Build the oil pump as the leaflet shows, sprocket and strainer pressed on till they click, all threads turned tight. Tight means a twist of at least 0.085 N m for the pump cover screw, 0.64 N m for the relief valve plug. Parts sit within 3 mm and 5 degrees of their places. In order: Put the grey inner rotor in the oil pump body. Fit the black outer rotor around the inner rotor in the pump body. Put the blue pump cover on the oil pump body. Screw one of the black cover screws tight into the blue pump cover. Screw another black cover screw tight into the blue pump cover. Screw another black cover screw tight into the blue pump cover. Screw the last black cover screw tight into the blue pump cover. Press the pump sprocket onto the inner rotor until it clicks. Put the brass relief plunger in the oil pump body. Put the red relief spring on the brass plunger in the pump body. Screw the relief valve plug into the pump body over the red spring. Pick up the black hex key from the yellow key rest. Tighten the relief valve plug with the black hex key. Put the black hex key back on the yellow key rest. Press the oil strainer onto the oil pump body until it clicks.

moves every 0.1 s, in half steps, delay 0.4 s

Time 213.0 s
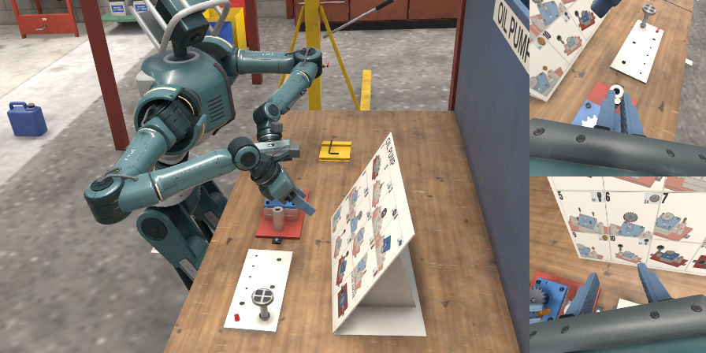C530 R509680523562576516526500403058e403651493 L490692559507564424400500492010e520645666

L500502473
L501506463
L501510460
L502516474
L500518490
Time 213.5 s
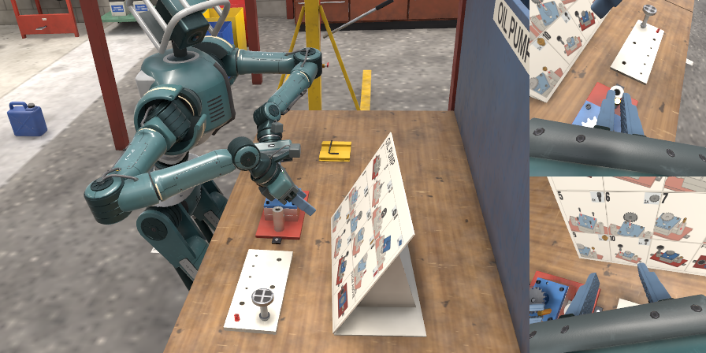C530 R509680523562576516526500403058e403651493 L490692557507564424400500492010e520645665

L499512498
L500504500
hold
hold
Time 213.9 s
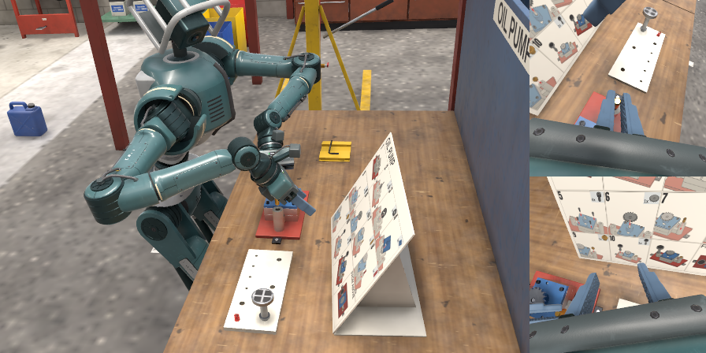C530 R509680523562576516526500403058e403651493 L491695550506565424400500492010e518647659

L501502502
L503506500498500501500
L502508499e499502498
L502506499
L500504500
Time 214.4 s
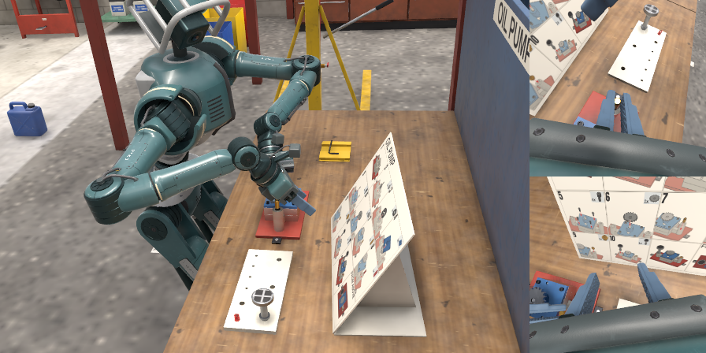C530 R509680523562576516526500403058e403651493 L491696550507564424400500492010e518648659

L498504501
L500504500
L500506500
L500508500
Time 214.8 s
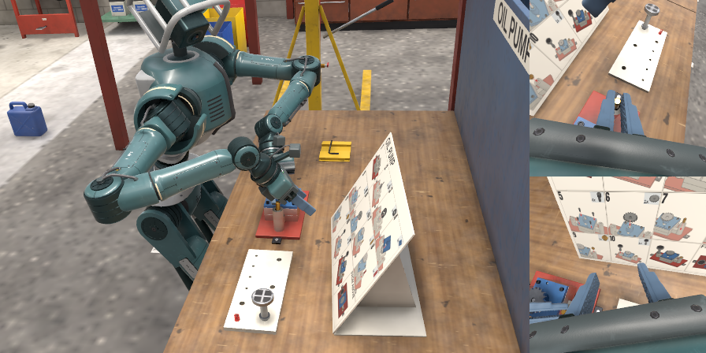C530 R509680523562576516526500403058e403650493 L491698550506564423400500492010e518649659

L500510500
L500508500
hold
hold
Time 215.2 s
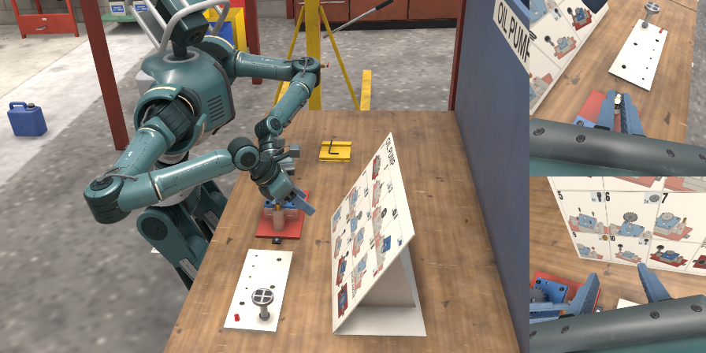C530 R509680523562576516526500403058e403650493 L491699550506564423400500492010e518650659

hold
L500500500500500500513
hold
hold
hold
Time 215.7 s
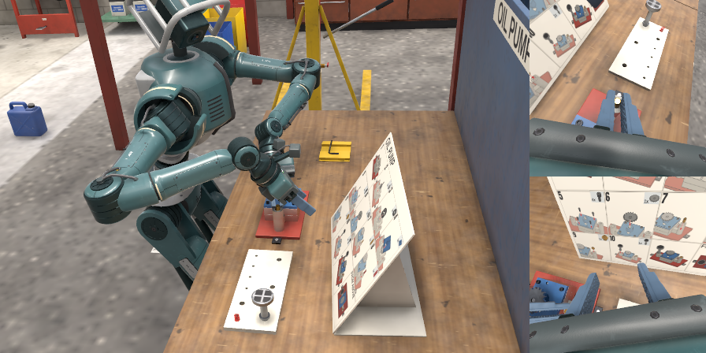C530 R509680523562576516526500403058e403650493 L491700550506564423400500492010e518651659

hold
hold
L503484515
L510468532500498500505
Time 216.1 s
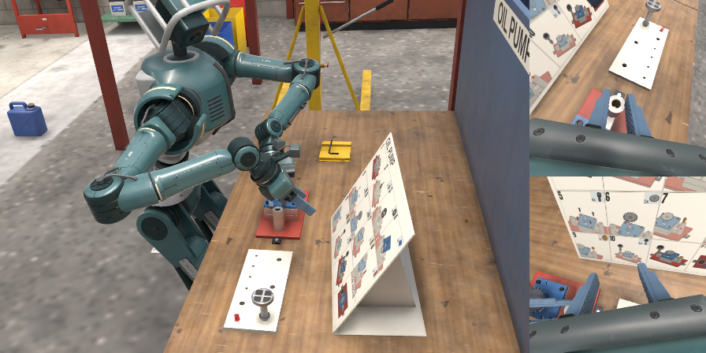C530 R509680523562576516526500403058e403650493 L491700550506564423400500492023e518651659

L525468556502492499500e513470550
L541474576503486500508e513472571
L550480589503484500500e510476588
L557482595504482499505
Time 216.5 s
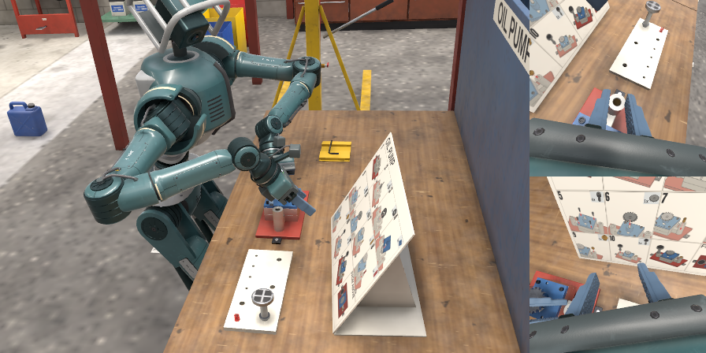C530 R509680523562576517526500403058e403650493 L491698552507564423400500491023e518650660

L555484593506482501500
L555484593504482502504e491478599
L555486596504482502500e483476597
L556486597504480502504e476476598
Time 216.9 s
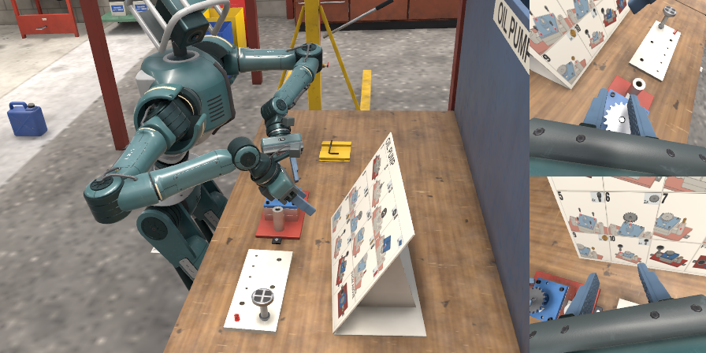C530 R509680523562576517526500403058e403650493 L501692569515565426402500481036e521644676

L552486595506482501500e469480595
L549488598506482501504e461480591
L546490600504482502500e452484592
L543488604503480500500e443488593
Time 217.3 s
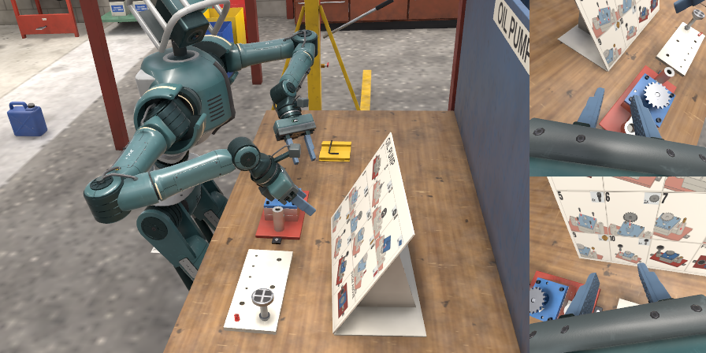C530 R509680523562576517526500403058e403650493 L513688591524568430406500467044e519640698

L538492603504480502500e439492587
L536492604504482502500e431496580
L532494605504482502500e424502580
L529496607504480502503e420510573
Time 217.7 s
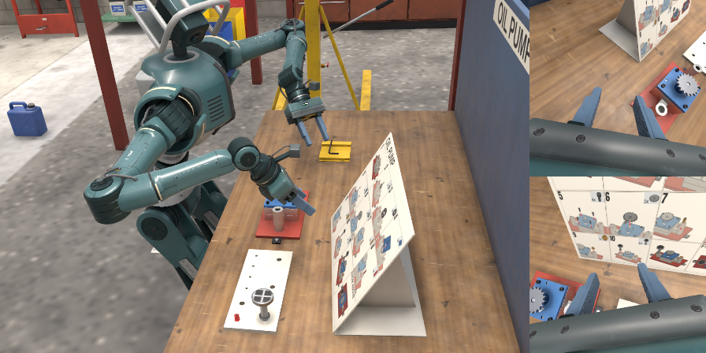C530 R509680523562576517526500403058e403650493 L524686613533570436411500454048e511636719

L524496608504480502500e415512564
L522498609504482502500
L518500609504482502500
L515502609504482502500
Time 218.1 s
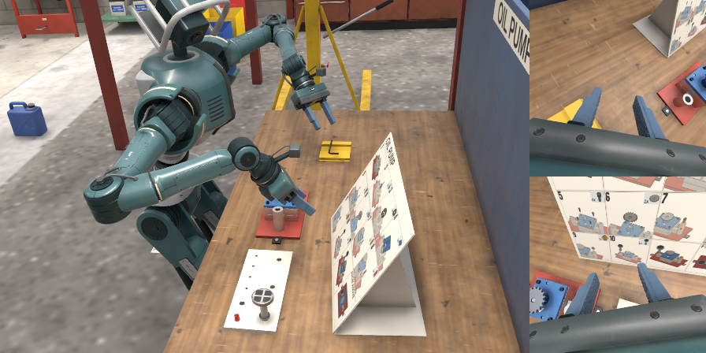C530 R509680523562576517526500403058e403650493 L531684636540572443419499442048e495635738

L514502610504482502500
L515502609504482502500
L515500605502482503500
L511500592502484503500
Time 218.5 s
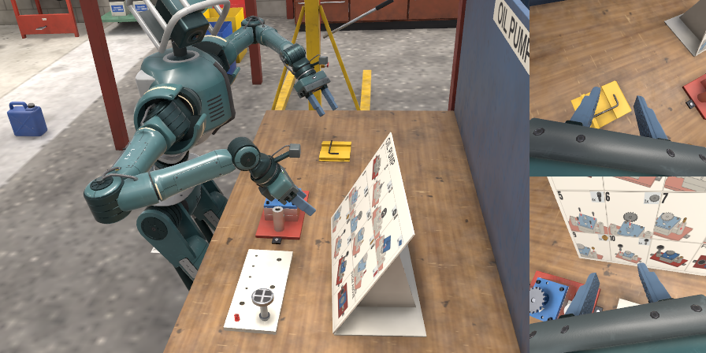C530 R509680523562576517526500403058e403650493 L536683660547574451428500431051e476639751

L508500570502488503500
L506500547501492502500e474512501
L504500524e488510501
L503500508502498499500
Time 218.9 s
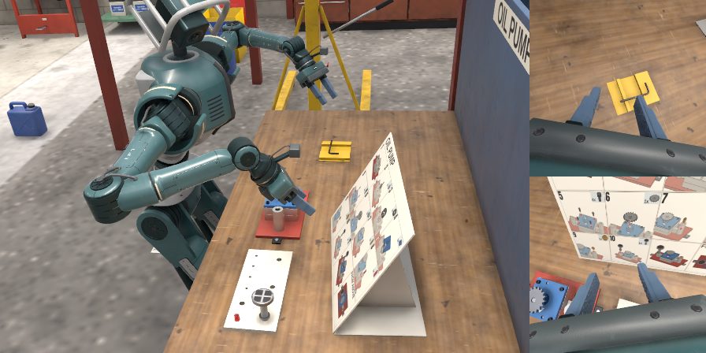C530 R509680523562576517526500403058e403650493 L539684684551575459438500422051e457644757

hold
hold
B499499500
B491497500
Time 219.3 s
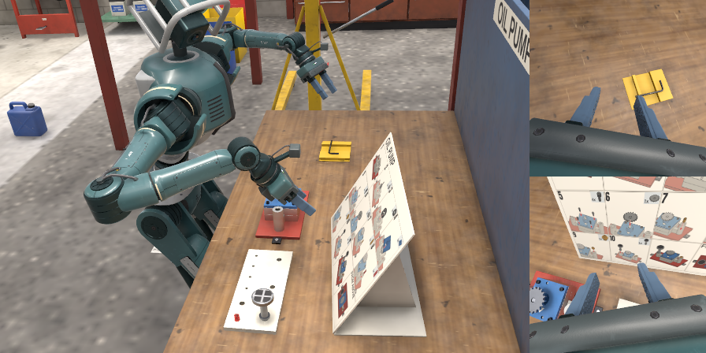C530 R509680523562576516526500403058e403650493 L540684693553576462442500419051e450646758

B478493500
B464488501
B454484501
B451482501
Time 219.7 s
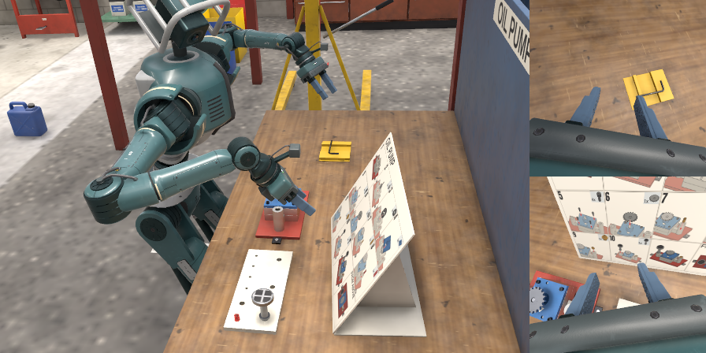C530 R509680523562576516526500403058e403650493 L539684693553576463442500418051e450646758

B453483501
B460486501
B472490500
B488495500
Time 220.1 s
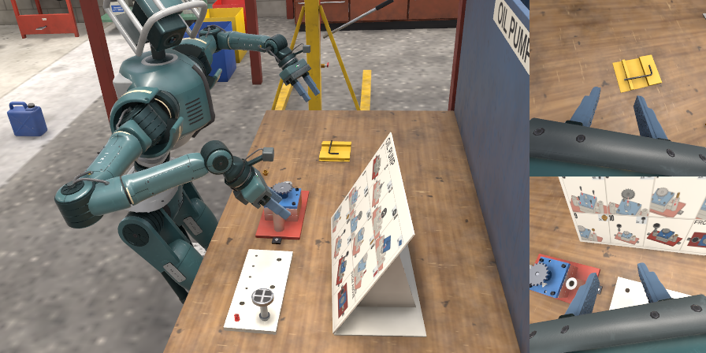C530 R491680520562576517526500403058e388650491 L522684690553576463442500418051e435646756

hold
hold
hold
hold
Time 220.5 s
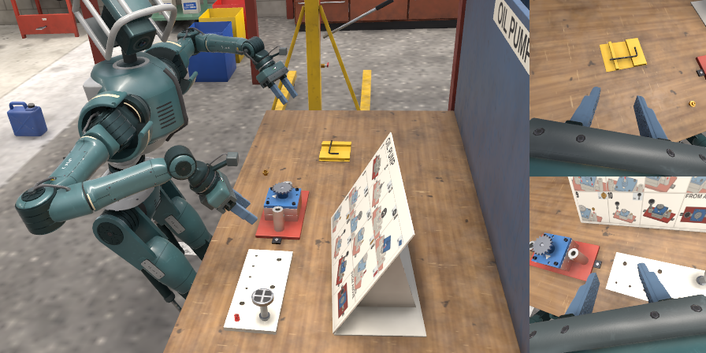C530 R474680518563576517526500403058e370650488 L505683688553576463442501418051e416646752

hold
hold
hold
R495504482500504500497
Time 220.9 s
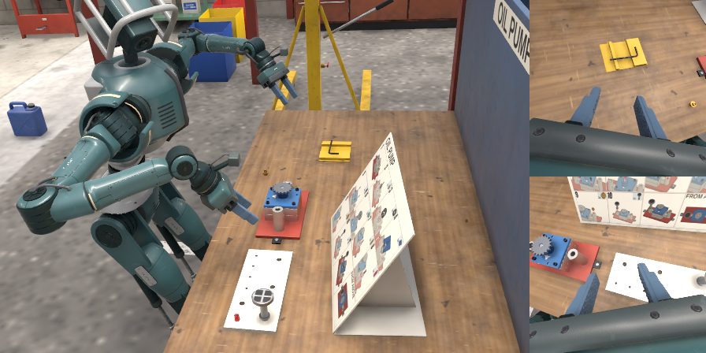C530 R476680518562576517526500403058e370650488 L506684688553576463442500418051e416646752

R491512460500510497495
R487526436500518497500
R481538418500522497495
R479546407501526494500e453532523
R478548403501526494496e457530523
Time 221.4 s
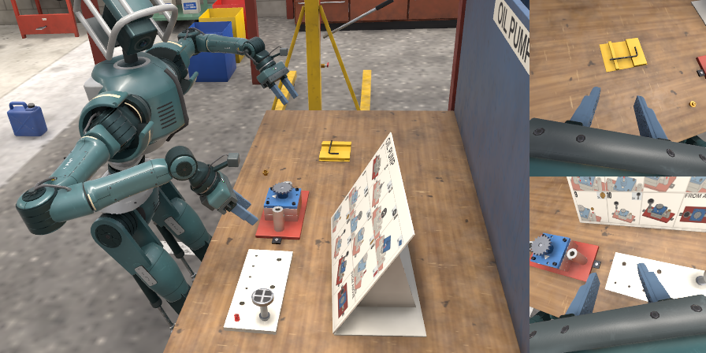C530 R475681516563576516525500403055e369651488 L506684688553576463442500418051e416646752

R477548401499526496500e469520519
R478548403499526496496e476512514
R479548410499526496500e484512511
R481546421498522497500e489510508
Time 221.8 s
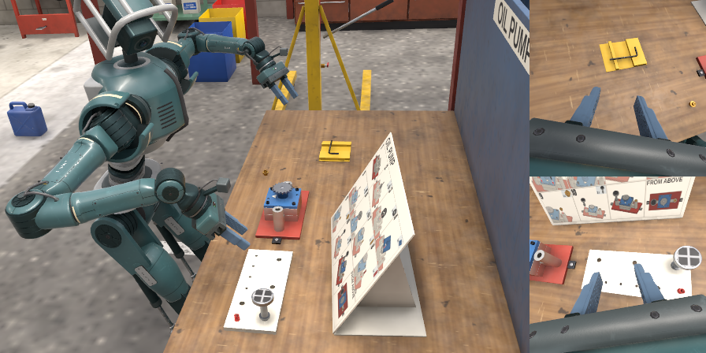C530 R472688499567574506509500400048e360656492 L506684688553576463442500418051e416646752

R488538445499516498500e495506503
R493532469499508498500
R496518488
R499506498500502500497
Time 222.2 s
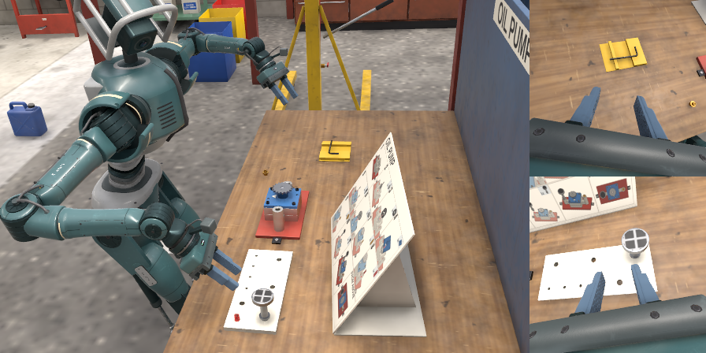C530 R467699478569572493490500401040e354660495 L506684688553576463442500418051e416646752

hold
hold
hold
hold
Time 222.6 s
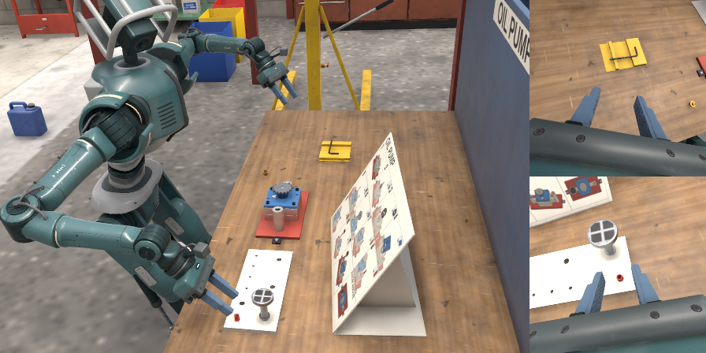C530 R465706469570571487482500402040e354661496 L506684688553576463442500418051e416646752

hold
hold
R500498500
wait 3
R507512500500498500496
R512524499502498499493e516484489
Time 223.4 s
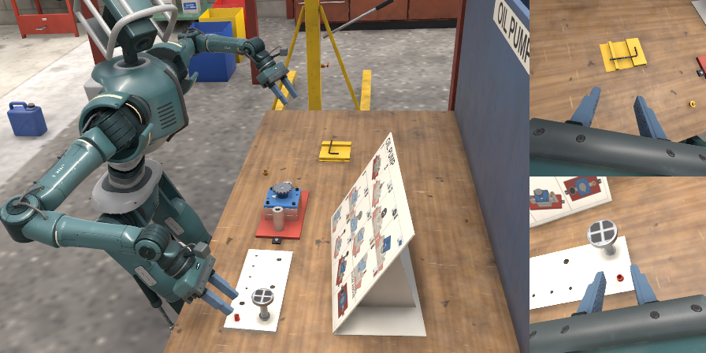C530 R465705469570571487481500402037e354661496 L506684688553576463442500418051e416646752

R512528499e515476487
R507530500e515474487
R504528499e516480489
R502522499500498500500e510486493
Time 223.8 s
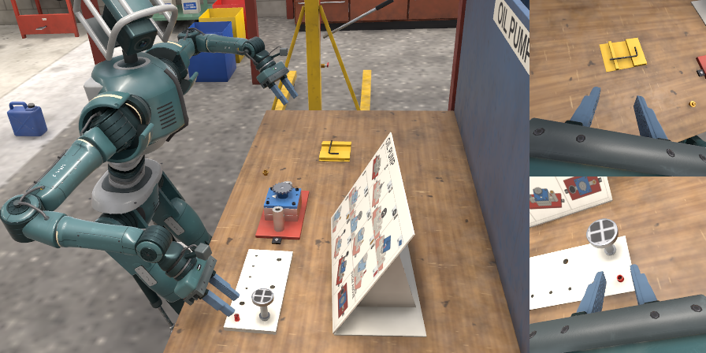C530 R466707469570570488482500402033e354660495 L506684688553576463442500418051e416646752

R500512500e505492497
hold
hold
R500500500500500500470
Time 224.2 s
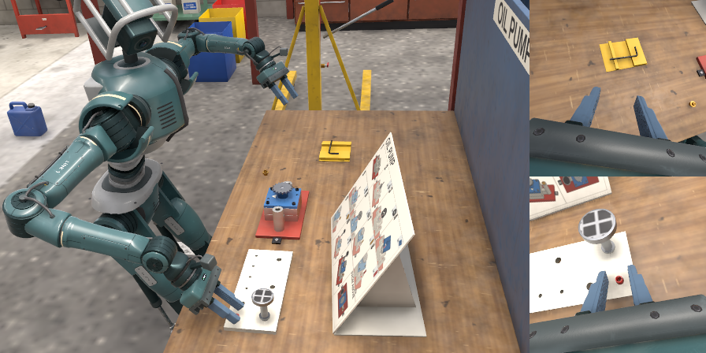C530 R468713469570570488483501402030e358655492 L506684688553576463442500418051e416646752

hold
hold
hold
hold
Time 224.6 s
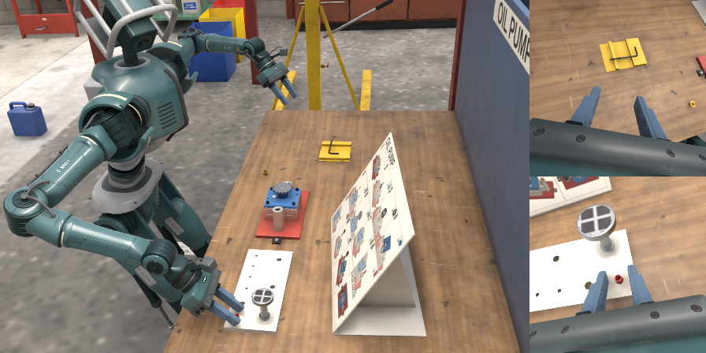C530 R468714469570570489483501401030e359654492 L506684688553576463442500418051e416646752

hold
hold
hold
R500478500e496492501
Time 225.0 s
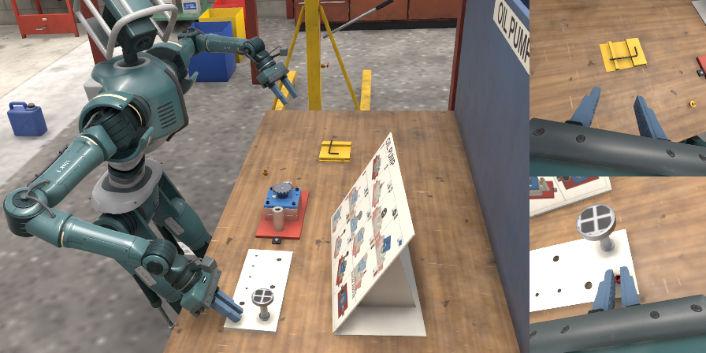C530 R468714469570570489483501401010e359654492 L506684688553576463442500418051e416646752

R502460506500498500500e491486501
R508456536500490500500
R515458567500480500500
R520464588500472500500
R522474597500468500500e511496495
R522478602500466500500e519496492
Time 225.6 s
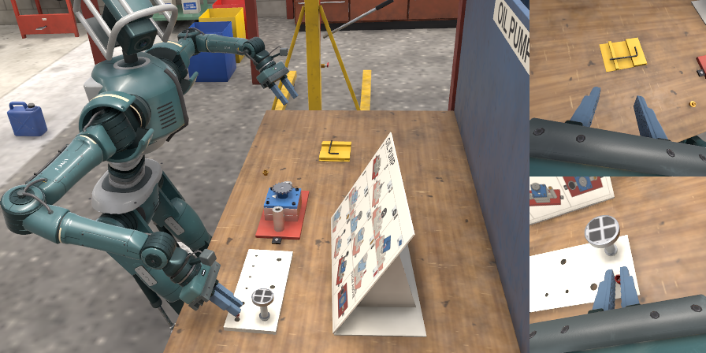C530 R468709471570570490485501401010e358653492 L506684688553576463442500418051e416646752

R522480602502468499500e525496490
R522480602502468499500e532490487
R521480600500468500500e538488485
R521480600500468500500e543490485
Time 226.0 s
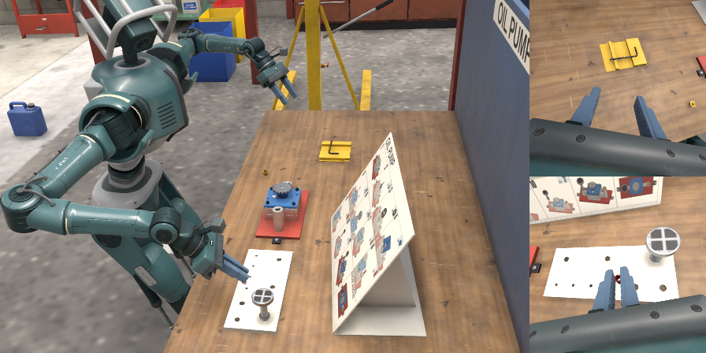C530 R472702491571570505506500400010e358651492 L506684688553576463442500418051e416646752

R521480600500468500500
R518480599500468500500
R518480599502468499500
R518482592502470499500
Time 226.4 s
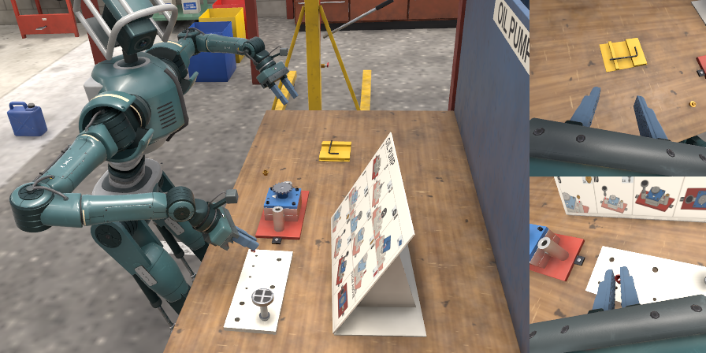C530 R477697513568570522531500405010e365649489 L506684688553576463442500418051e416646752

R515484580500474500500
R512486562500478500500
R507490541500486500500
R504496519500494500500
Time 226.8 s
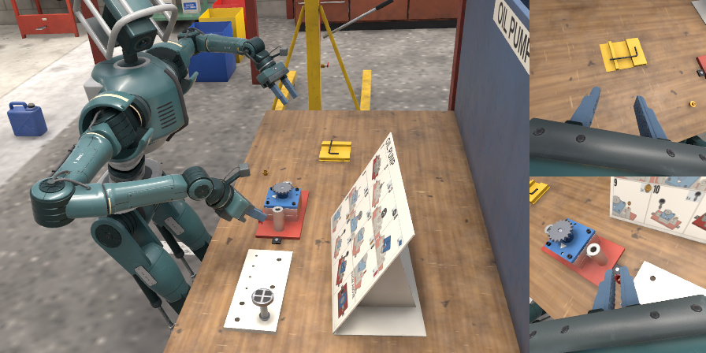C530 R481693536560570538553500415010e378645485 L506684688553576463442500418051e416646752

hold
R502500499
hold
R501500502
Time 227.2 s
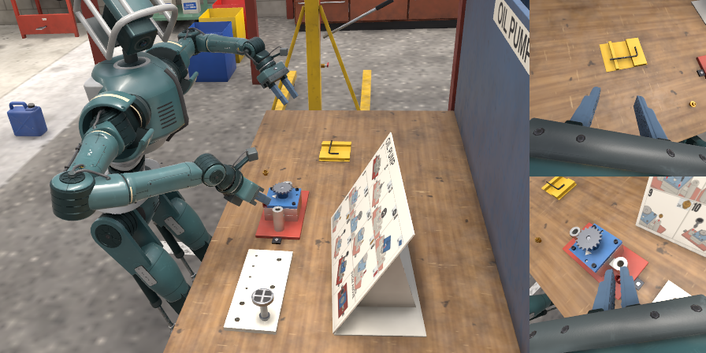C530 R484690548554571545564500423010e389641484 L506684688553576463442500418051e416646752

R512502506
R525504514
R534506520
R537510521
R525516514
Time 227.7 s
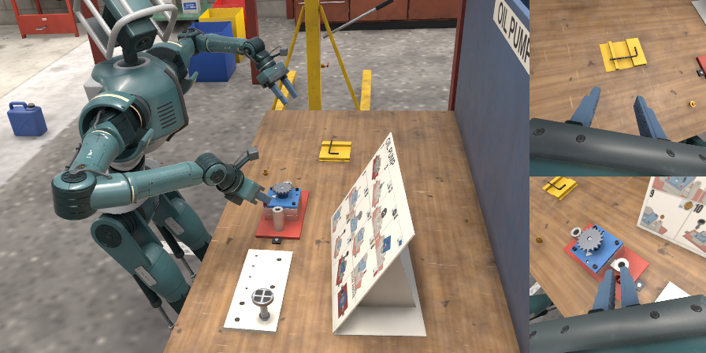C530 R484690548554571546564500423010e390641484 L506684688553576463442500418051e416646752

R508520504
R500512500
hold
hold
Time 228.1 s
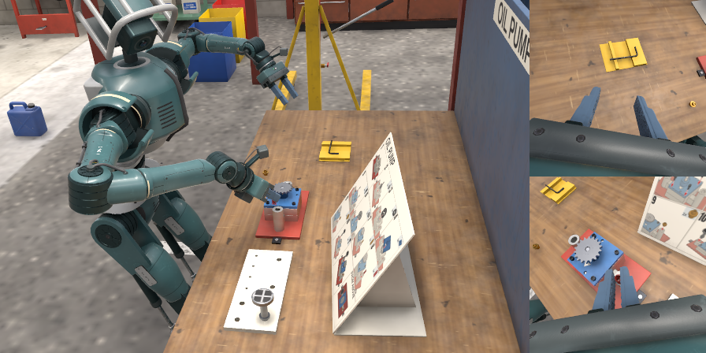C530 R491692552554571546564500424010e400638485 L506684688553576463442500418051e416646752

R500502500e504492502
R500506500501500502500
R500508500
hold
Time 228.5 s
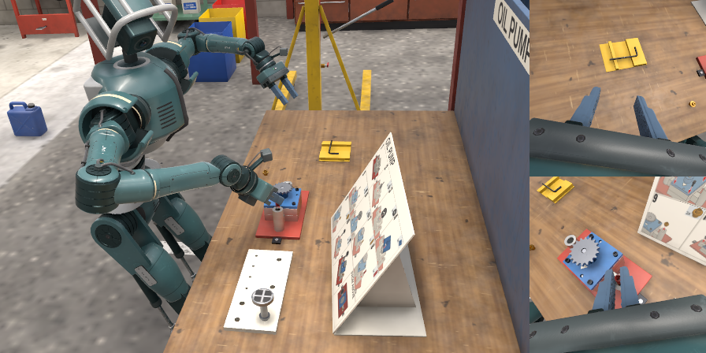C530 R492695553554570546564500423010e402639485 L506684688553576463442500418051e416646752

R500504500
R500506500
R500506500
R500504500
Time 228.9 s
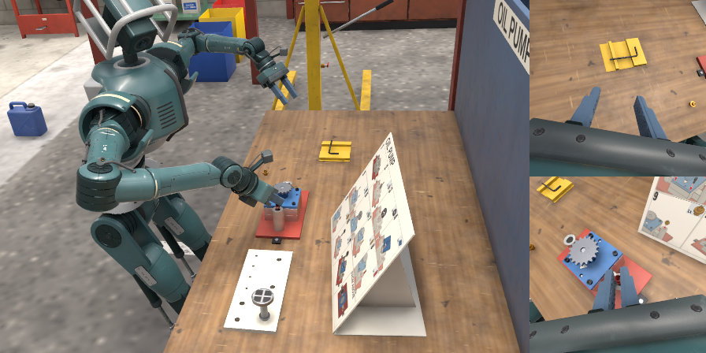C530 R492696553554571546564501423010e403638486 L506684688553576463442500418051e416646752

R498504501
R498506501
R500508500
R500508500
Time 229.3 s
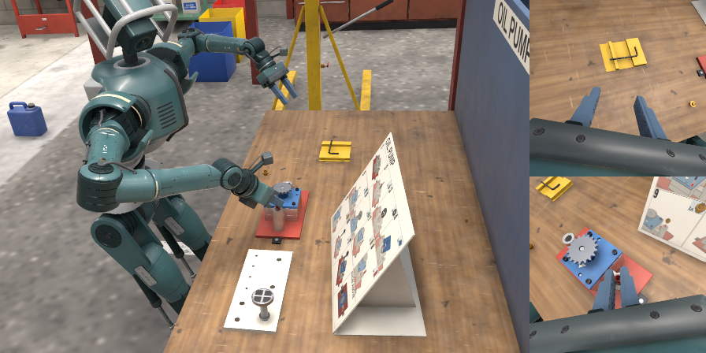C530 R492697553554571546564501423010e403638486 L506684688553576463442500418051e416646752

R500506500
R500504500
hold
hold
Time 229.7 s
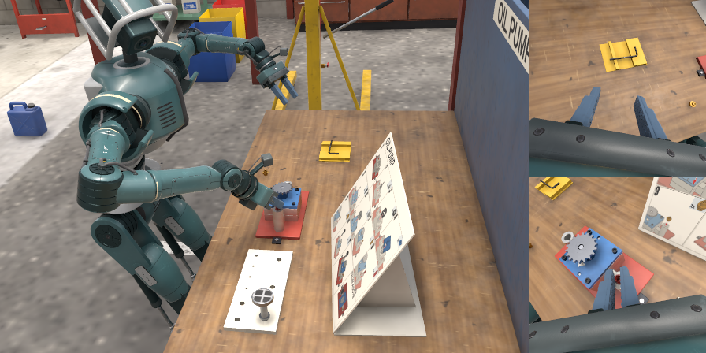C530 R492698553554571546564501423010e403638486 L506684688553576463442500418051e416646752

hold
R500500500500500500513
hold
hold
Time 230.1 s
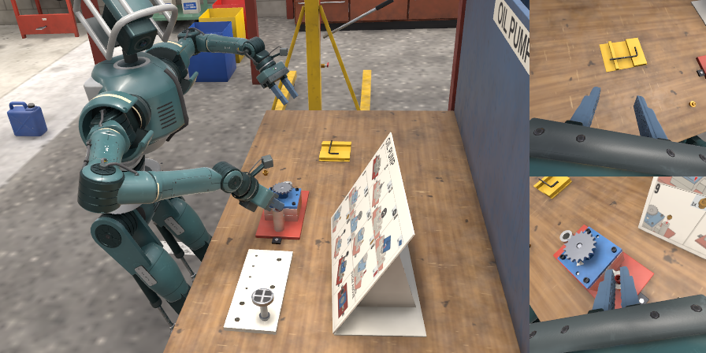C530 R492699553554571546564501423010e403638486 L506684688553576463442500418051e416646752

hold
hold
hold
hold
R493484505498492501500
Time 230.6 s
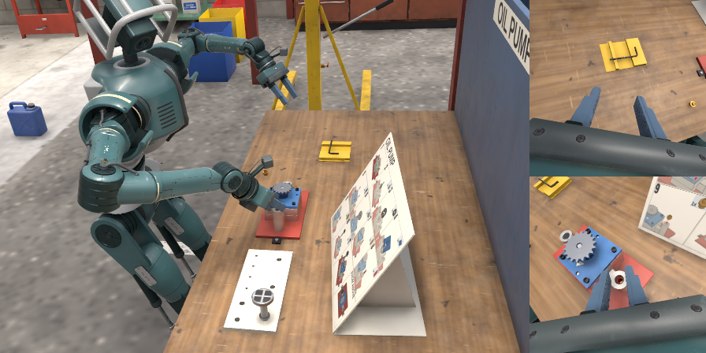C530 R492699553554571546564501423023e403638486 L506684688553576463442500418051e416646752

R486470515495478503509
R480472548489452508500
R479484581481426511509
R481490599475412510500
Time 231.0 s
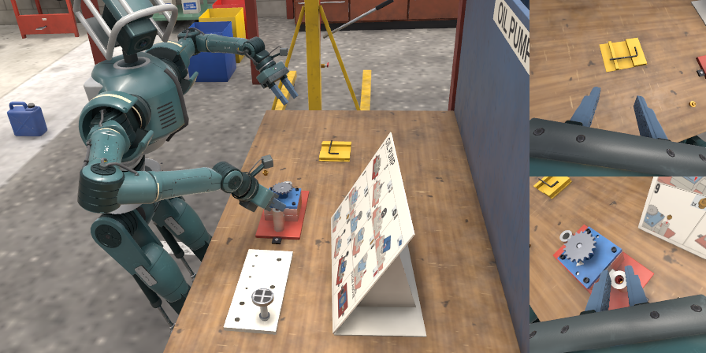C530 R492699553553571546565501424023e403638486 L506684688553576463442500418051e416646752

R481494601473406507507
R483498597471404501500e631472579
R486502595472406495503e621470593
R488504594473408490500e609478604
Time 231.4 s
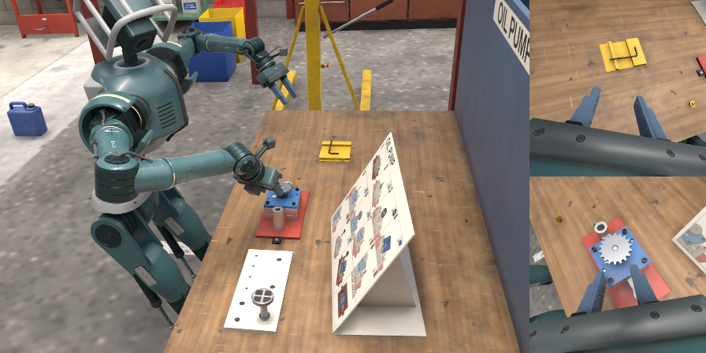C530 R487694566526579555591499458038e412635488 L506684688553576463442500418051e416646752

R489510593474406487500e600482618
R493516591475406486500
R495518591476406483500
R498522594481404477500
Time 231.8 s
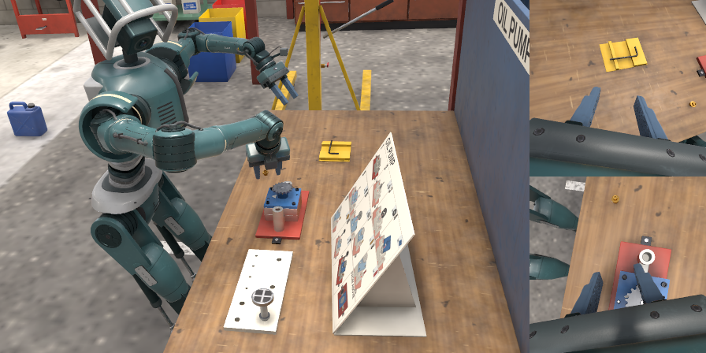C530 R484693588490590541596497529048e440629504 L506684688553576463442500418051e416646752

R501524595489406474500
R502526589494412475500e525502605
R502528584497420475500
R502526559499444481500
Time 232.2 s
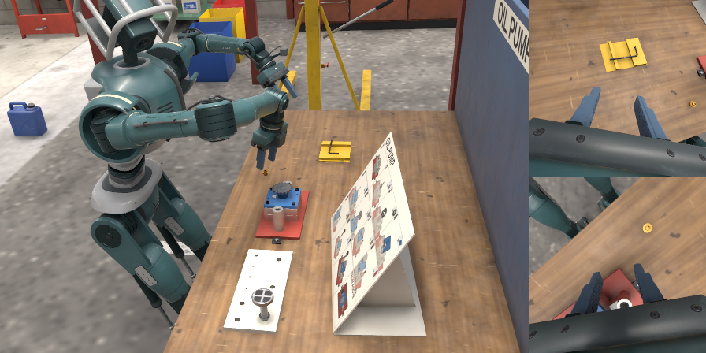C530 R482697608482598512551499586048e459627531 L506684688553576463442500418051e416646752

R501526533500468490500
R501516512500488497500
hold
hold
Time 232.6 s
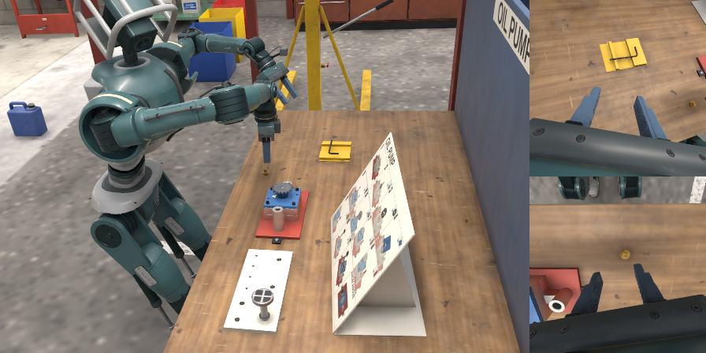C530 R482703627498600500490500600048e466627555 L506684688553576463442500418051e416646752

hold
R494520499500500500493
R490540500500500500486
R489546498
R492538499
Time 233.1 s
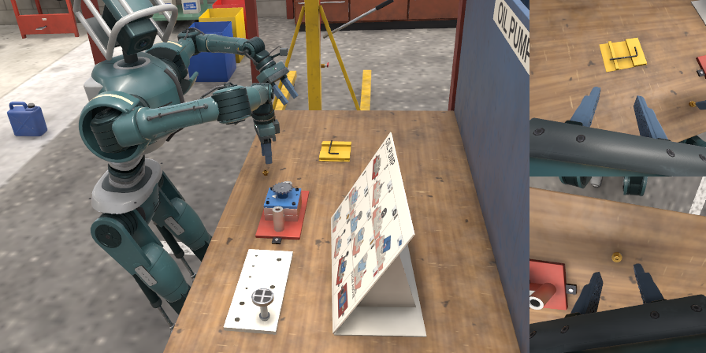C530 R482706630500600500481500598048e467629559 L506684688553576463442500418051e416646752

R494522499
R500506500
hold
R500500500
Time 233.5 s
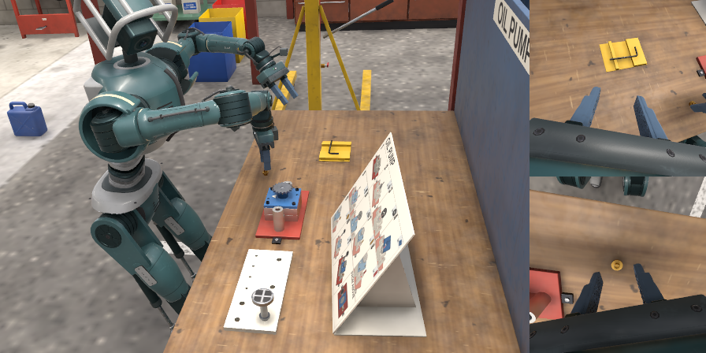C530 R480713630500600500481500598048e467633560 L506684688553576463442500418051e416646752

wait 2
R500510500
R500520500500500500466
R499516498
hold
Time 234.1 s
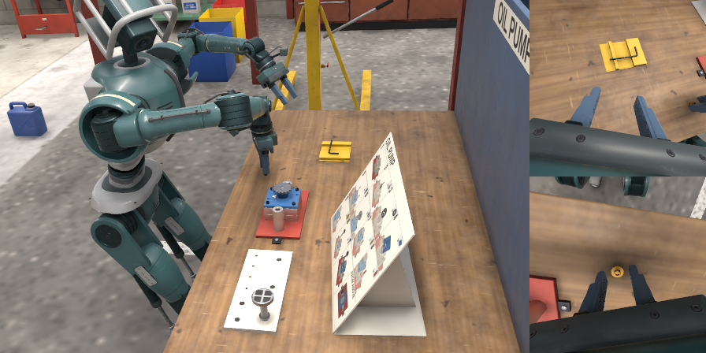C530 R480716630500600500481500598034e467634560 L506684688553576463442500418051e416646752

R500500500
hold
hold
hold
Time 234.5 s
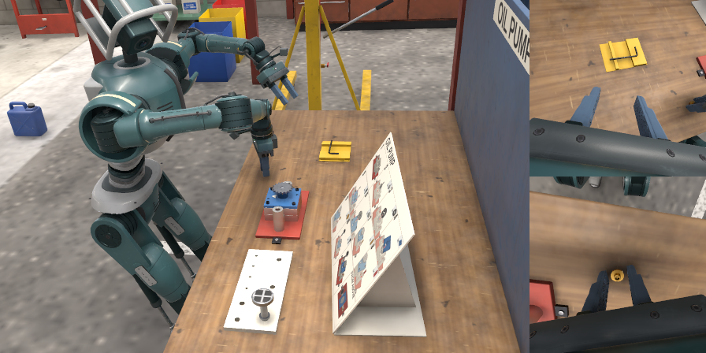C530 R480718630500600500482500598024e467636560 L506684688553576463442500418051e416646752

hold
R500482490
R501464477502498499500
R502456450500496500500
R500456424500494500500
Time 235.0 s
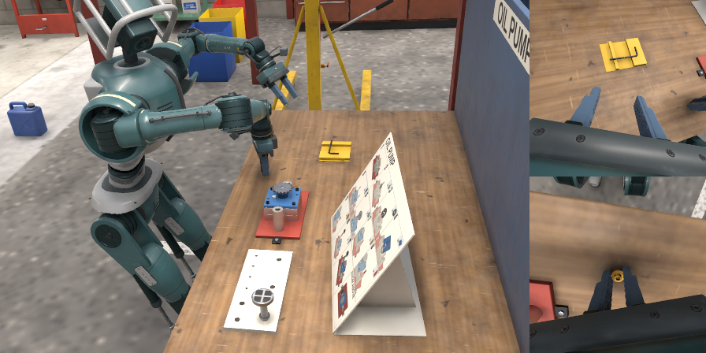C530 R480718630500600500482500598017e467636560 L506684688553576463442500418051e416646752

R501456411501492502500
R503458403501492502500e470466409
R503460403498492501500
R502460401498490501500
